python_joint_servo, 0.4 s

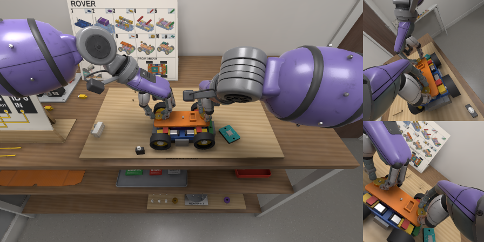R joints 106 40 -82 122 44 -84 76, 501 -66 902, -1 1 -100, 100 9 -1, 16, tips 13 30 124, 24 61 125, 6 61 125, -10 41 59. L joints 114 45 -90 100 104 -55 -33, 499 65 901, 0 1 -100, -13 99 1, 16, tips 17 -30 124, 24 -62 125, 6 -60 126, -10 -40 60. Torso joints 379. Base. Head 0 50. Camera 179 0 1254, 64 0 -77, 0 -100 0
right.servo_j([1.846, 0.701, -1.437, 2.128, 0.776, -1.473, 1.322])
right.gripper.move(0.016)
right.move_thumb(0.013, 0.030, 0.124)
right.move_index(0.024, 0.061, 0.125)
right.move_middle(0.006, 0.061, 0.125)
right.move_ring(-0.010, 0.041, 0.059)
left.servo_j([1.995, 0.778, -1.570, 1.752, 1.821, -0.958, -0.584])
left.gripper.move(0.016)
left.move_thumb(0.017, -0.030, 0.124)
left.move_index(0.024, -0.062, 0.125)
left.move_middle(0.006, -0.060, 0.126)
left.move_ring(-0.010, -0.040, 0.060)
torso.move(0.379)
base.move(0.000, 0.000, 0.000)
head.move(0.001, 0.874)

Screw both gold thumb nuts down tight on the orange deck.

right.servo_j([1.869, 0.569, -1.460, 2.085, 0.753, -1.764, 1.690])
right.gripper.move(0.003)
right.move_thumb(0.014, 0.030, 0.124)
right.move_index(0.023, 0.061, 0.125)
left.servo_j([1.959, 0.689, -1.499, 1.583, 2.003, -1.180, -1.023])
left.gripper.move(0.003)
